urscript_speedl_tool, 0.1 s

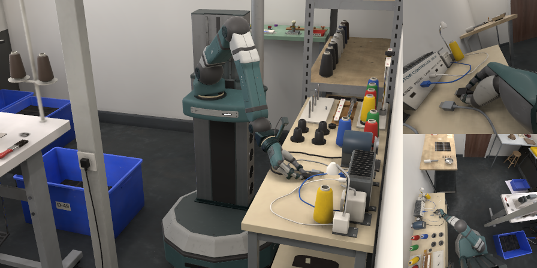R 293 821 1484, 79 49 -38, -47 7 -88, 6, tips 15 32 124, 16 63 125, 6 43 71. Base. Camera 1612, -2 41 91, 100 4 0

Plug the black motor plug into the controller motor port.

speedl(in_tool([0.089, 0.006, -0.031, 0.00, 0.00, 0.00]), a=5)
rq_move(255)
set_thumb([0.000, -0.013, 0.008])
set_index([-0.002, 0.010, 0.005])
set_middle([0.000, 0.000, 0.000])
set_base([0.000, 0.000, 0.00])
